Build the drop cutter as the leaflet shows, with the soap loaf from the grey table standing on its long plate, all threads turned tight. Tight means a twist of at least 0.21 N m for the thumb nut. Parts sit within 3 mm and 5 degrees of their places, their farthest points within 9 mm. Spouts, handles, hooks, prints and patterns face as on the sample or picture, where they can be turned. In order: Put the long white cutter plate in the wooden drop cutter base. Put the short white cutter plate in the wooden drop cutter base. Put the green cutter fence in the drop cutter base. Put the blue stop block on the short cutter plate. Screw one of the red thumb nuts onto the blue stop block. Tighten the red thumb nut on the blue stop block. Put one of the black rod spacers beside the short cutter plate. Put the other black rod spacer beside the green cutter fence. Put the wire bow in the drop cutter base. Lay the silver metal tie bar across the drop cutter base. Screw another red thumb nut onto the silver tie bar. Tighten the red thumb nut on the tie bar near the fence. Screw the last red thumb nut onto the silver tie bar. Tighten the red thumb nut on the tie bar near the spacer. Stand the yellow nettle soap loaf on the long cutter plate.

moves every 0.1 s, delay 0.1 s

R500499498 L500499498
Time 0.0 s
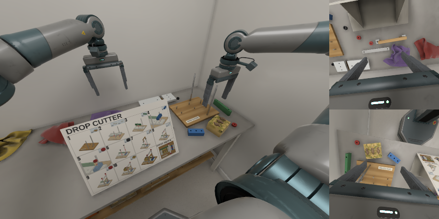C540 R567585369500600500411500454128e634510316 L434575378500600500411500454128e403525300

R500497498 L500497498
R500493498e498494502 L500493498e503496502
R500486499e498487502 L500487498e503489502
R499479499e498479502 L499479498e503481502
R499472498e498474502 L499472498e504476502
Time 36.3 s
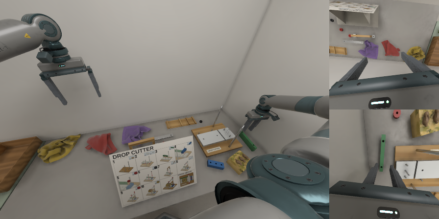C540 R657664385500600500401500487043e648555311 L407575359500600500411500454128e375526281

hold
hold
hold
hold
R500511499501499500500
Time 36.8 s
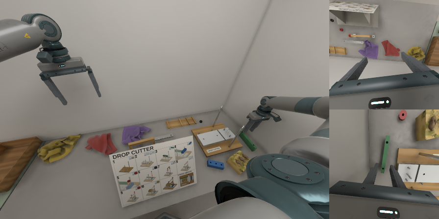C540 R658665385500600500401500484043e648555311 L407575359500600500411500454128e375526281

R501523499
R501534498
R501537498500499499500
R500536498
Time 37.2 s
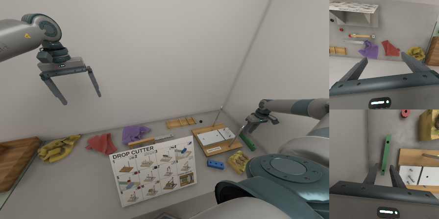C540 R659672385499600500401499483043e647557313 L407575359500600500411500454128e375526281

R500531499
R500521499
R500511498
hold
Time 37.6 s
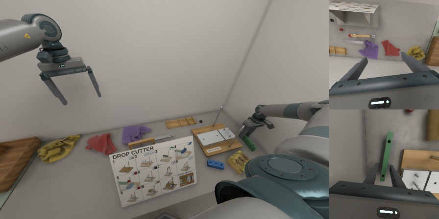C540 R659682384500600500401500483043e644562318 L407575359500600500411500454128e375526281

hold
hold
R499498499500500500464
hold
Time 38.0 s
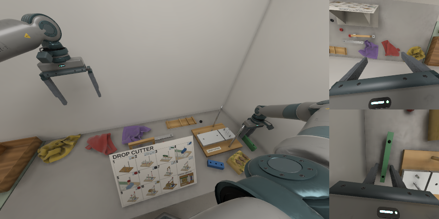C540 R659683384500600500401500483043e644562318 L407575359500600500411500454128e375526281

hold
hold
R500498499
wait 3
R499487498
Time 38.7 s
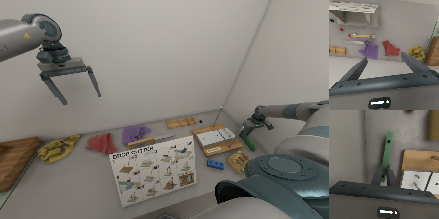C540 R659683384500600500401500483016e644563318 L407575359500600500411500454128e375526281

R499475499
R498464499500498500500
R494458499500495500500
R489455499500489500500
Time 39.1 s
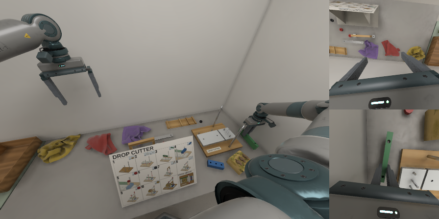C540 R658676384500600500402500482016e646560315 L407575359500600500411500454128e375526281

R482454500500483500500
R475455501500479500500
R468458502500476500500
R461462502500475501500
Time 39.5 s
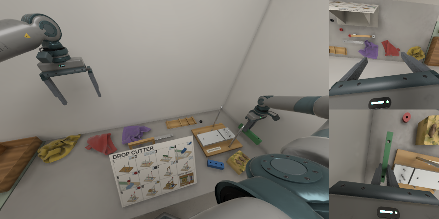C540 R652661385500600500407501462016e649553309 L407575359500600500411500454128e375526281

R454467503500474501500
R447473504500474501500
R441478504500474500500
R436483505500474500500
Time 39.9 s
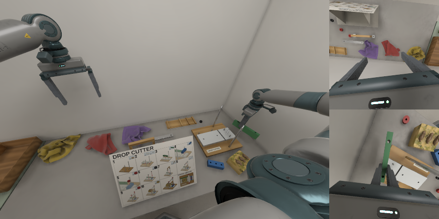C540 R637652387500600500422500438016e650551308 L407575359500600500411500454128e375526281

R432488505500474500500
R432493505500474500500
R435497505500475500500
R440501504500474500500
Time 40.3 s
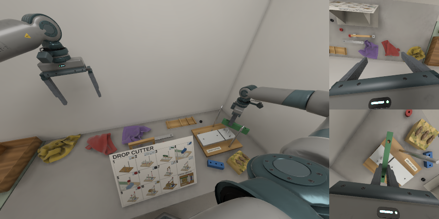C540 R616649389500600500442500419016e647554313 L407575359500600500411500454128e375526281

R445504504500474501500
R450506503500474501500
R454508503500475501500
R458511502500475500500
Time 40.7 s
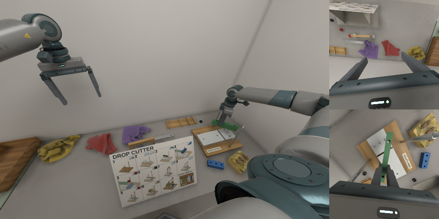C540 R602651390499600500463500407016e644558318 L407575359500600500411500454128e375526281

R462513502500474500500e484514523
R464515502500474500500e483512523
R467515502501474500500
R469517501501474500500
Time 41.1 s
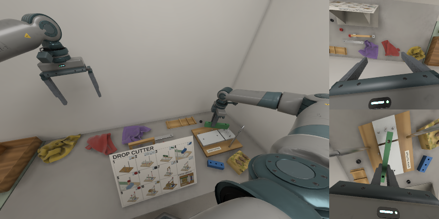C540 R590656391499600500490500400016e640562325 L407575359500600500411500454128e375526281

R471518501501475500500
R475520501500477500500
R479520501500480500500
R486522500500486500500
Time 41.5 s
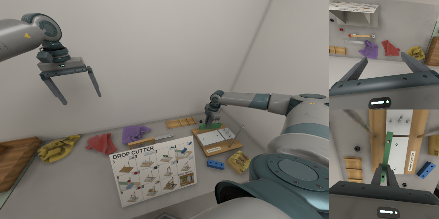C540 R581662392499600500517500401016e635566330 L407575359500600500411500454128e375526281

R491522499
R496517499501496500500
hold
hold
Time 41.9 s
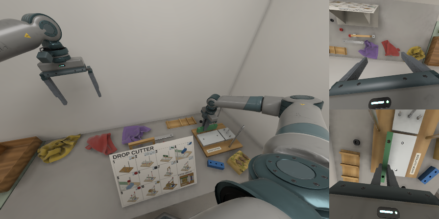C540 R578669392499600500526500404016e632569333 L407575358500600500411500454128e375526281

hold
hold
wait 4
R499499499499500499500
R499501499
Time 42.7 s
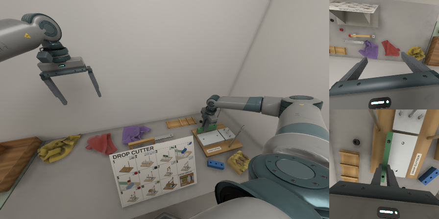C540 R578669392499600500527501404016e632569333 L407575358500600500411500454128e375526281

R499503499
R499504499
R500505498
R500505498
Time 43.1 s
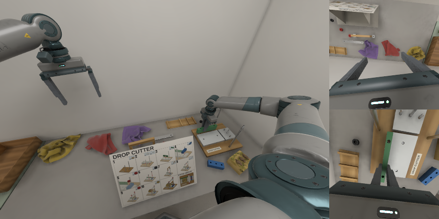C540 R578671392500600499527499404016e631570334 L407575358500600500411500454128e375526281

R500505498
R499506499
R500507499
R500508499
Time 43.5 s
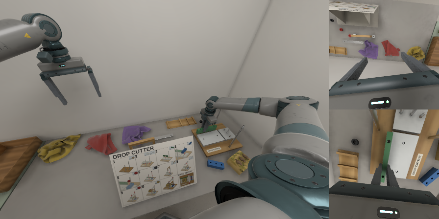C540 R578672393500600500527500404016e631571335 L407575359500600500411500454128e375526281

R500508499
R500509498
R500509499
R500510499
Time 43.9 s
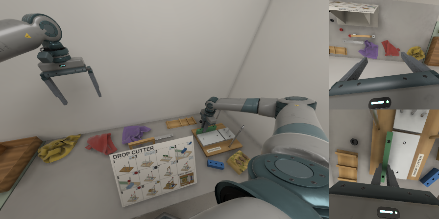C540 R578674393500600499527499404016e631572335 L407575359500600500411500454128e376526282

R500509499
R500509499
R500509499
R500508499
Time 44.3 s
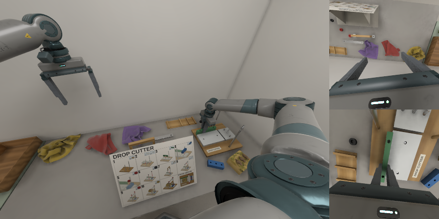C540 R578676393499600499527499404016e630572335 L407575359500600500411500454128e376526282

hold
hold
hold
R500501499
R500499499501500499513
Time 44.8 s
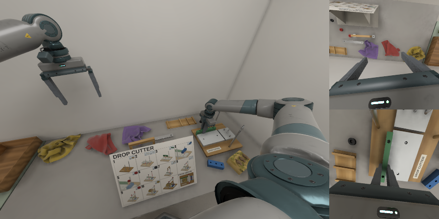C540 R578677393499600499527499404016e630573335 L407575359500600500411500454128e376526282

R500498499
hold
hold
R500497498500500500500
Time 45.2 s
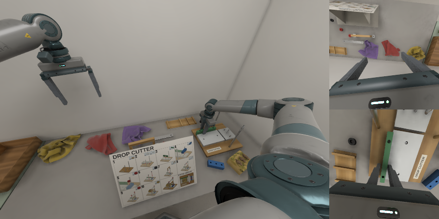C540 R578677392500600500527500404029e630573335 L407575359500600500411500454128e375526281

hold
hold
hold
hold
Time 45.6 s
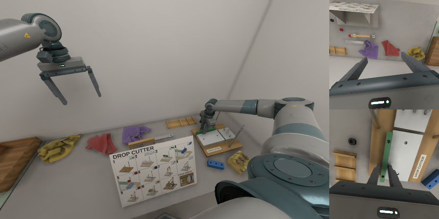C540 R578677392500600499527499404029e630573335 L407575359500600500411500454128e375526281

hold
hold
R499487498
R499476498
R500469496500497500500
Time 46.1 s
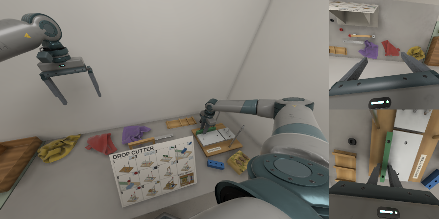C540 R578676392500600499527499404029e631572334 L407575358500600500411500454128e375526281

R501469491500493500500
R501473485500486500500
R501477479500481500540
R502482473500478500540
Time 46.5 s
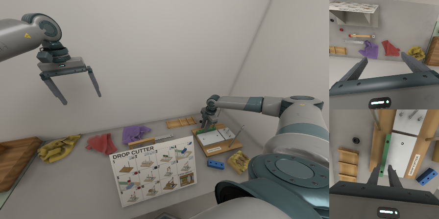C540 R579668390500600499533500405029e633569332 L407575358500600500411500454128e375526281

R503485468500476500540
R504490463500475500540
R504494458500475500540
R504499453500475500518
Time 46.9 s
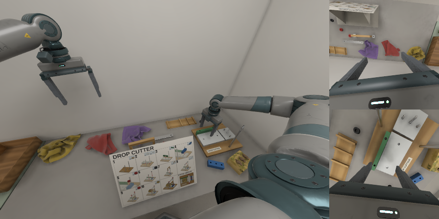C540 R580663382500600500555500416104e638565327 L407575359500600500411500454128e375526281

R504502449500475500500
R505507444500475500500
R505511439500474500500
R506513436500475500500
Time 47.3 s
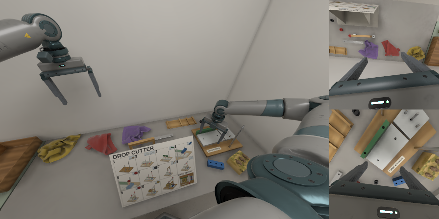C540 R581664367500600500575500434122e643561320 L407575359500600500411500454128e375526281

R506513434500475500500
R506512433499475500500
R506510435499476500500
R505505443499479501500
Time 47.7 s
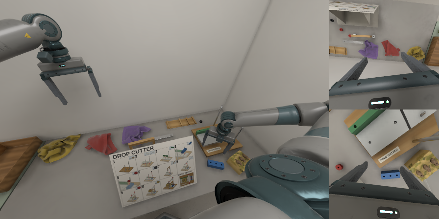C540 R583668348501600501590500457122e647556313 L407575359500600500411500454128e375526282

R503500455500483501500
R502497471
hold
hold
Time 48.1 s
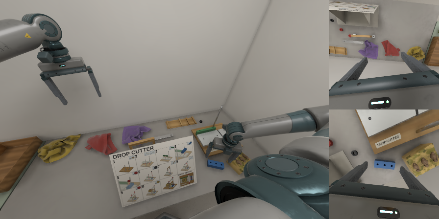C540 R584669333500600501597500476122e650552309 L407575359500600500411500454128e375526282

hold
hold
hold
R500512498
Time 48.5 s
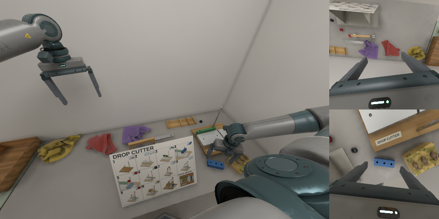C540 R585669332500600500597501477122e650552308 L407575359500600500411500454128e376526282

R500524498500499499500
R500535498
R500538499
R499536498500500500500
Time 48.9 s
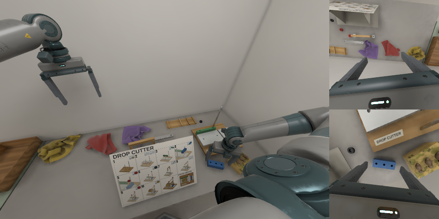C540 R585678332500600500598500478122e648557312 L407575359500600500411500454128e376526282

R499532498
R500521498
R500512498
R500504499
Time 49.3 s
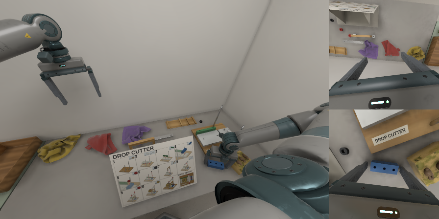C540 R585686331500600500598500478122e646561315 L407575359500600500411500454128e375526281

hold
hold
hold
R500499499500500500460
hold
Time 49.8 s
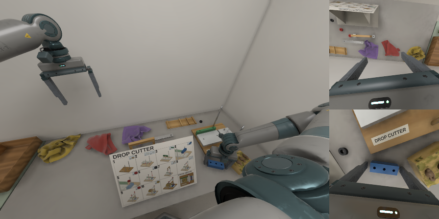C540 R585687331500600500598500478122e646562316 L407575359500600500411500454128e375526282

hold
hold
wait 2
R499488499
R500477500500501500500
